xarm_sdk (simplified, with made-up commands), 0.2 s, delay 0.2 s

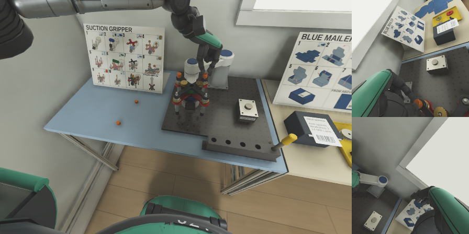R 478 -213 498, 0 -1 -100, 100 0 0, 96, tips 15 -12 123, 21 106 124, 4 106 125, -13 107 122, -28 104 102. L 563 -3 209, 0 -1 -100, -50 87 -1, 0, tips 15 -36 125, 16 -60 125, 6 -43 74, -10 -40 66, -21 -39 59. Base. Head 11 45. Camera 141 16 477, 59 14 -80, 19 -98 -3
right.set_servo_cartesian([478.0, -212.9, 497.7, 179.9, 0.3, 90.0])
right.set_gripper_position(850)
right.move_thumb(14.9, -12.0, 123.1)
right.move_index(21.1, 105.6, 124.2)
right.move_middle(3.9, 106.3, 125.3)
right.move_ring(-12.5, 106.7, 121.6)
right.move_little(-28.1, 104.4, 102.2)
left.set_servo_cartesian([563.3, -3.5, 209.1, -179.5, -0.2, -150.1])
left.set_gripper_position(4)
left.move_thumb(15.2, -35.9, 124.5)
left.move_index(15.8, -59.6, 125.4)
left.move_middle(6.2, -43.2, 74.5)
left.move_ring(-9.9, -40.5, 66.0)
left.move_little(-21.4, -39.1, 59.3)
base.move(0.0, 0.0, 0.0)
head.move(11.1, 44.9)

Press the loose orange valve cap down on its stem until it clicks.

left.set_servo_cartesian([563.0, -3.6, 200.3, -179.5, -0.2, -150.1])
left.move_thumb(15.2, -43.6, 124.6)
left.move_index(16.9, -51.8, 125.6)
left.move_middle(5.8, -43.1, 74.7)
left.move_ring(-9.9, -40.6, 66.2)
left.move_little(-21.2, -39.3, 58.5)
